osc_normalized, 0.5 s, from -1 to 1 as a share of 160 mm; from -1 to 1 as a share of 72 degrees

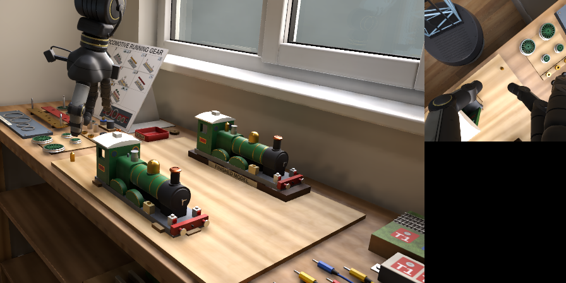R 454 227 125, -14 13 -98, 47 88 5, 53, tips 0 -40 176, 30 122 160, 0 37 178, -30 121 160. Camera 260 -745 397, 47 83 -30, 88 -47 7

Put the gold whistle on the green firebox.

[-0.079, 0.190, -0.286, 0.026, 0.023, -0.140, 0.55, 0.000, 0.048, 0.001, 0.000, 0.000, 0.000, 0.000, -0.053, 0.000, 0.000, 0.000, 0.000]
